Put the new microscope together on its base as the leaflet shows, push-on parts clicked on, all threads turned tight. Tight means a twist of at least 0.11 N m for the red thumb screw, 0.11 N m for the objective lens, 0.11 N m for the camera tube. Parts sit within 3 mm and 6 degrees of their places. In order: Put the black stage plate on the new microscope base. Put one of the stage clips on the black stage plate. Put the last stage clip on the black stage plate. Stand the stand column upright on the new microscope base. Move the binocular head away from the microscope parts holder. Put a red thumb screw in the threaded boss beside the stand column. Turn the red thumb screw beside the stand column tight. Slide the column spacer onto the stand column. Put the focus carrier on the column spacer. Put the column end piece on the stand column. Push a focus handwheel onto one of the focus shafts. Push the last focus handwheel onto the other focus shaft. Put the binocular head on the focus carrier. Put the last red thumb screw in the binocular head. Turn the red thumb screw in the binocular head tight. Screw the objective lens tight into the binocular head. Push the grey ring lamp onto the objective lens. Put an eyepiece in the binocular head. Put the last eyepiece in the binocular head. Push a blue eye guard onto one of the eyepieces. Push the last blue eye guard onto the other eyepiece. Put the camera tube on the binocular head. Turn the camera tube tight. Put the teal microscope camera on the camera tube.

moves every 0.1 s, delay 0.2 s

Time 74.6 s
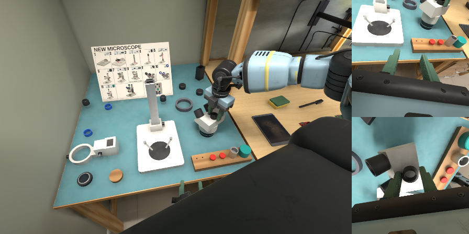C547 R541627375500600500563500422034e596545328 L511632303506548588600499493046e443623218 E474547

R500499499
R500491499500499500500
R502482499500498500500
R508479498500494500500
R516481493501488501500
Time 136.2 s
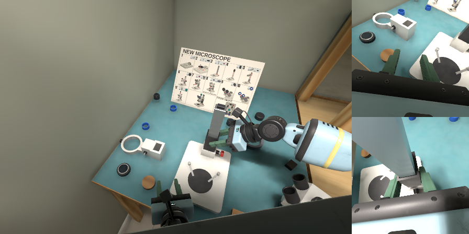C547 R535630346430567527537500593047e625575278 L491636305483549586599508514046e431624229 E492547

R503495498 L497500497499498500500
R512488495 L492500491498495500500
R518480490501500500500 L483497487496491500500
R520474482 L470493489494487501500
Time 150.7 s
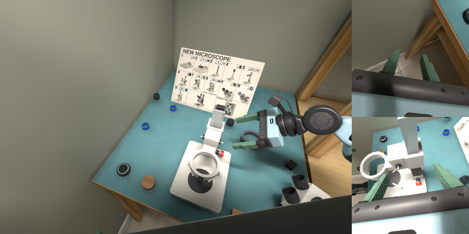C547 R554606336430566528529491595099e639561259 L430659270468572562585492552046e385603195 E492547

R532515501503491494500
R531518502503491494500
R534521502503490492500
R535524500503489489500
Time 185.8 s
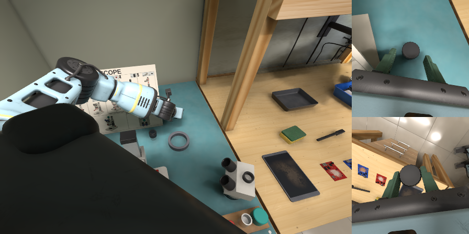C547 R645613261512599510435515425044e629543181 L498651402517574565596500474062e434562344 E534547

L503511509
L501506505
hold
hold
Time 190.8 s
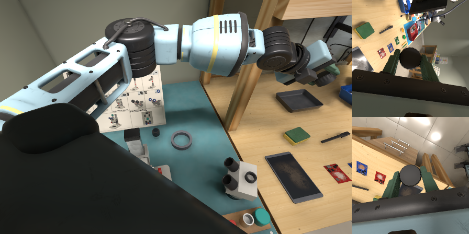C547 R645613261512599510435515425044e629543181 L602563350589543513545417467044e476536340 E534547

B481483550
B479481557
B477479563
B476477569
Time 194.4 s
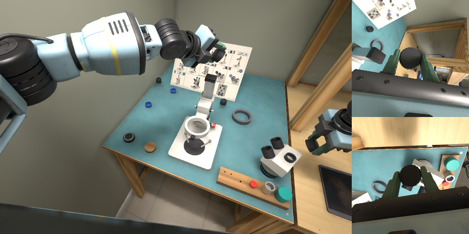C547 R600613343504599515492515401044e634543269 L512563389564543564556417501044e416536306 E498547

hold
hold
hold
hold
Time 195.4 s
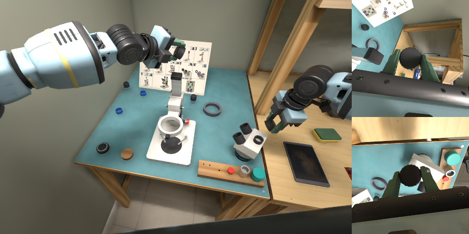C547 R585613351494599515496515401044e630544280 L501562391566535567546411502044e410541300 E494547

R459498507500501514500 L488511511505500488500
R457498508500501514500e489503513 L485517511506498490500
R452498511500501515500e486504516 L480527513508496493500
R449497513499502517500e484508518 L477536514509494496500
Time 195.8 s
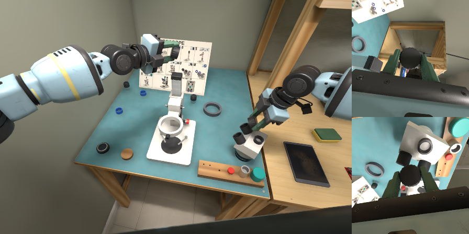C547 R568612354475596516492514401044e626546286 L497566395572517567527404496044e409557298 E494547

R446499516499502518500e481512519 L475545512509492499500
R445498519500501519500e477515520 L475546508509491501500
R445500520499501519500 L476545501506493501500
R445504519499501519500 L478547493503497501500
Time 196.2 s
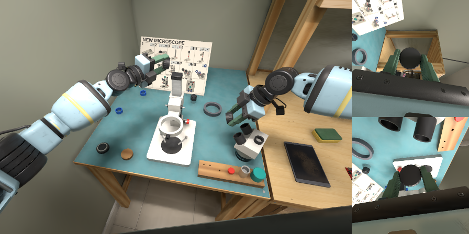C547 R545612360452586516486511402044e617551294 L487583400566505575523404486044e416583290 E494547

R449506516499501517500 L484537487500501501500
R455506513499501515500 L490528481497504500500
R465504509499500510500 L494521475494508498500e480509486
R476503505500500505500 L495521469491511496500e478508485
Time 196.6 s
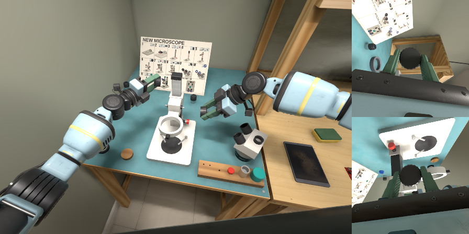C547 R522613368431571515483504402044e605561301 L479601396565503576524404484044e418597281 E494547

R488501502 L496519468491513494500e485509485
L497517471492514492500e494509487
L497516480494513490500e505508493
R501500500 L498512488496510488500e512506499
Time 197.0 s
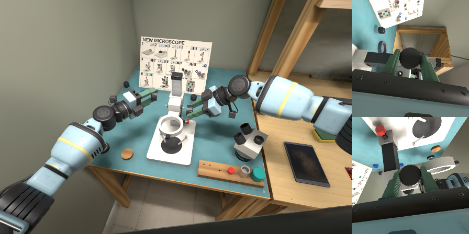C547 R513614370427566515483503402044e601564303 L477610382578506562513401494044e411601275 E494547

L506507493498506491500
L512503496499503496500
L511501498500501498500
hold
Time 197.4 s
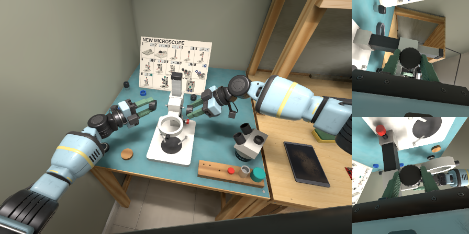C547 R513614370427566515483503402044e601564303 L478614378584498554500400497044e416603274 E494547

L500500500500500500500
hold
R500500501 L501500501
R499501506500501500500 L509500503499502500500
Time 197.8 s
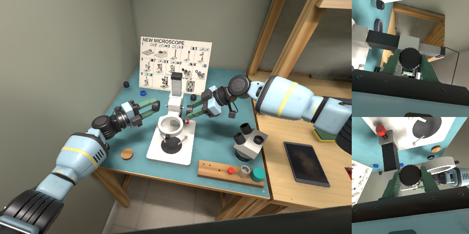C547 R513614370427566515483503402044e601564303 L479614377585498553499400497044e417603274 E494547

R496501511500502500500 L516501505499503500500
R493500510500502500500 L517501504499502500500
R492500506 L513501501
L506500499
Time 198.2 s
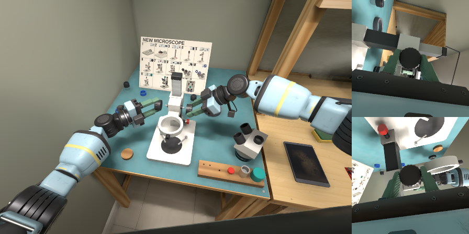C547 R512614373427566516481503402044e598564304 L484614379586498551499400498044e421601277 E494547

R498500500 L502500499
hold
hold
R495501501
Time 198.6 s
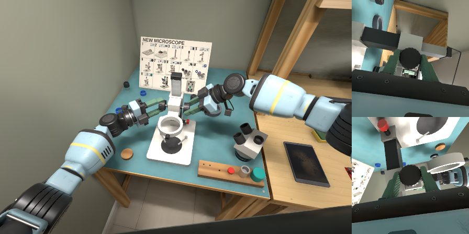C547 R510614374427566517481503402044e597564305 L486614379586498551499400499044e422601277 E494547

R492501501e494497504
R493501501
hold
hold
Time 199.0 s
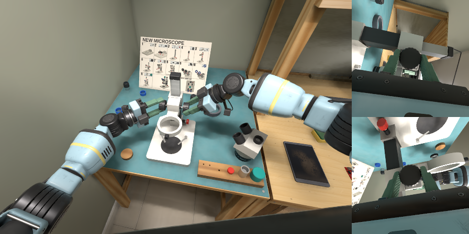C547 R509614374427566517481503402044e596563306 L486614379586498551499400499044e421601278 E494547

L503499499
L506499499
L505499499
hold
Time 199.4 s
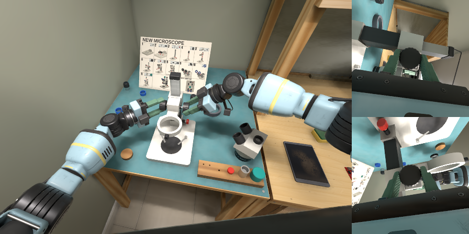C547 R509614374427566517480503402044e595563306 L488614379586498551499400499044e422602277 E494547

L503500499500501500500
hold
R497501500 L503499500
R495502501 L506499500
R492503501 L508499500
R490504501 L511499500
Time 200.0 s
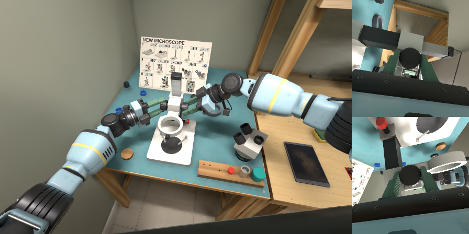C547 R509614375427567517480503402044e595563306 L488614379586499551499400499044e422601278 E494547

R488505501 L513500500
R486505501 L515500500
R484506501 L516500500
hold
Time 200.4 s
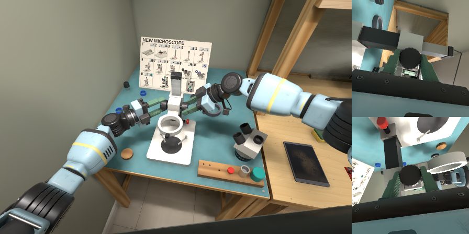C547 R509614376428567517480503402044e595563307 L488614380585499552499400499044e423601278 E494547

hold
R484506502 L517499501
R484505503 L517499502
R484505502500498501500 L517499502500502499500
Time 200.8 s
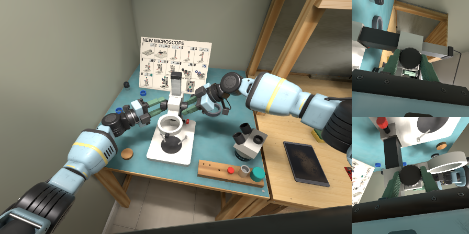C547 R508614376428567517480503402044e594563307 L488614380585499552499400499044e423601279 E494547

R484506502500497501500 L517499501500502498500
R483506502500498500500 L517499501500501499500
R484506501501500499500 L517499501500500501500
R484506501501502500500 L517500500501502502500
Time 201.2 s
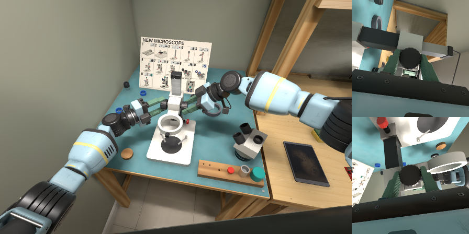C547 R508614376428567516481502402044e593563308 L488614381585498553498400499044e423601279 E494547

R484506501501502503500 L516500501501504503500
R484506501501500504500 L516500500500505501500
R484505501501498504500 L515500500500505499500
R487505501 L513500500500504499500
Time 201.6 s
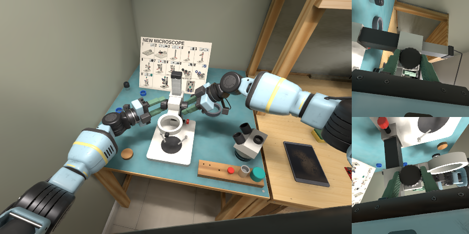C547 R508614376428567518479503402044e594563307 L488614381585499552500400499044e423601279 E494547

R490504500500499501500 L509500500500502499500
R494503499499499500500 L505500499500501499500
R498501499 L501500499
R501501498 L498500499
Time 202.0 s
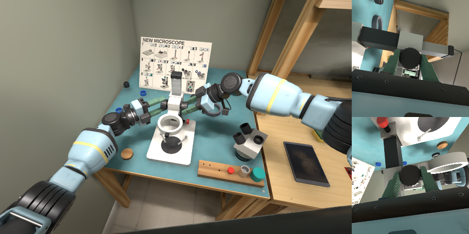C547 R508614375427566518479504402044e595563306 L488614380586499551499400499044e423601278 E494547

R503500498 L495500499
R504500498499499500500
hold
hold
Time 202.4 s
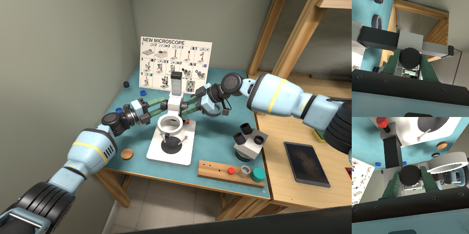C547 R508614375427566518479504402044e595563306 L488614379586498550499400498044e423601278 E494547

R504500499499499500512 L494500501500500500512
hold
hold
hold
R501499500 L499501499
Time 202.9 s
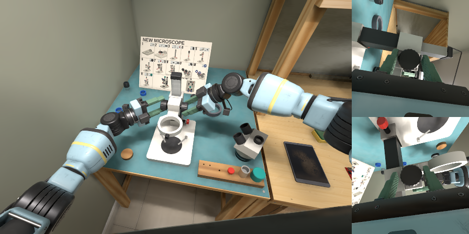C547 R509614375427566517480503402056e596563306 L487614380586498550499400498056e422601278 E494547

R508492498500500500500 L492501494
R516485496501500500500 L483501488e480505488
R521483494504499497500 L477501488500499500500
R522487492506497494500 L474503492500497500500
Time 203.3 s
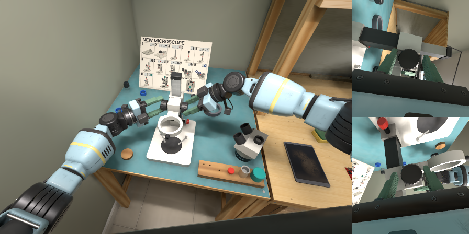C547 R512611374427566517480503402056e599562304 L484614378586499550499400498056e418602275 E494547

R521494492508494492500 L469506501500494500500
R518499493510492491500e514488494 L466508510500490499500
R516501492511492490500 L462509515500488499500
R516501491510492490500 L461510513500488499500
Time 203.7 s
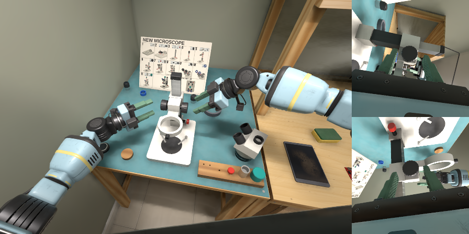C547 R521607371432571520487515402056e607556301 L472616376583499556499400498056e412604271 E494547

R517502491510492490500 L467508510500490499500
R517503491510491490500 L478507506500493500500
R517502491509491490500 L490503503500496500500
R517502490508491489500 L497501501
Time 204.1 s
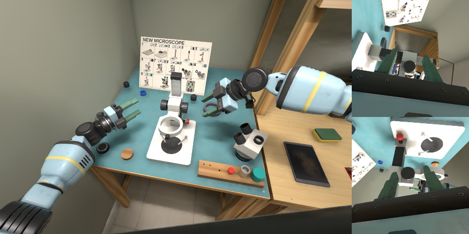C547 R528607367441577524503531405056e613553298 L457619381573498569498400498056e411605269 E494547

R517503489508491489500
R517503490508491489500
R517504490508490490500
R517504489507490489500
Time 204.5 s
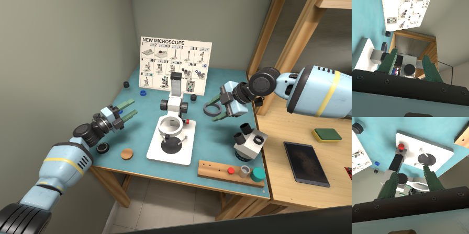C547 R536608363451583527521541412056e617550294 L455620382571498570499400498056e411606268 E494547

R518503489507490489500
R517502489506490489500e509492492
R518504488506490489500e508492492
R519503489506490489500
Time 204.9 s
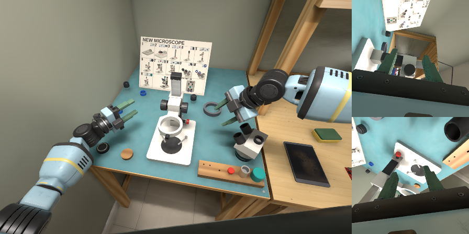C547 R543610358461587530541546421056e621547290 L455620382571498570499400498056e411606268 E494547

R519503489505490489500
R519503488505490488500
R520502488505489488500
R521502488504488487500
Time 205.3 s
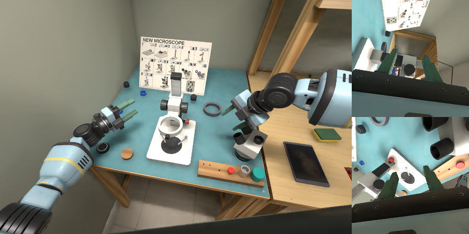C547 R551611353471590532560543433056e625546286 L455620382571498570499400498056e411606268 E494547

R521503488504488487500
R520503489504489488500
R519503489503489488500
R519504489502489488500
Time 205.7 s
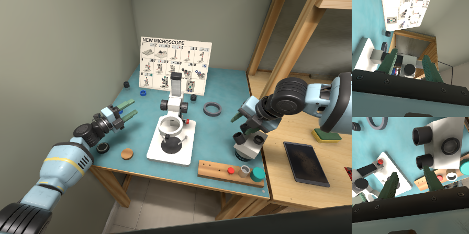C547 R560612348483592534578534448056e629545282 L455620382571498570499400498056e411606268 E494547

R519505490502489488500
R519505491502489488500
R518505492501489487500
R518505492501489487500
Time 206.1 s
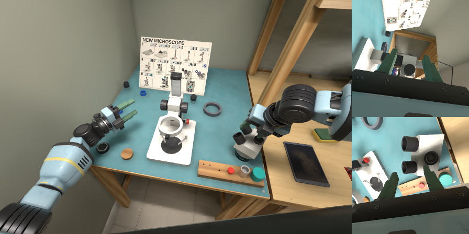C547 R569614343494593536591520463056e632544278 L455620382571498570499400498056e411606268 E494547

R515505493501490489500e503497496
R513505494500492491500
R508503497500496495500
hold
